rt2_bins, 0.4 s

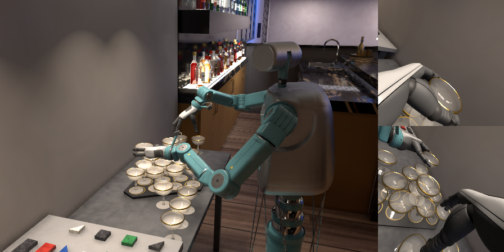R 547 -159 233, 0 0 -100, 87 50 0, 96, tips 15 -9 124, 21 102 125, 4 103 126. L 674 94 217, 73 -65 -19, -66 -75 2, 79, tips 15 -1 125, 21 -98 126, 4 -92 125. Base. Camera 81 1377 783, 27 -91 -31, -96 -28 1

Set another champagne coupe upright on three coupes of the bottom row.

0 128 128 128 128 128 128 0 128 128 128 128 128 128 128 128 128 128 128 120 129 129 128 86 128 128 128 128 128 128 128 128 128 128 128 128
